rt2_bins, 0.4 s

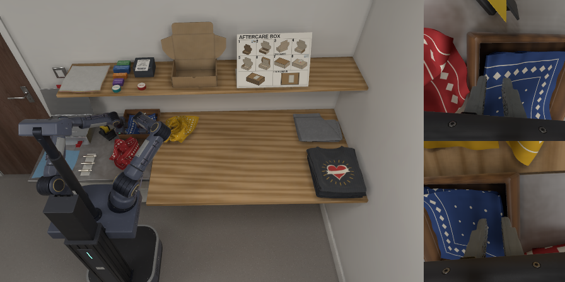R 638 -193 878, 40 3 -91, -91 1 -40, 18. L 640 -43 879, 41 -4 -91, 91 -1 41, 20. Base. Camera -847 -708 2449, 66 3 -75, 1 -100 -3

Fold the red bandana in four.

0 120 128 142 126 128 128 203 120 128 142 128 128 128 201 128 128 128
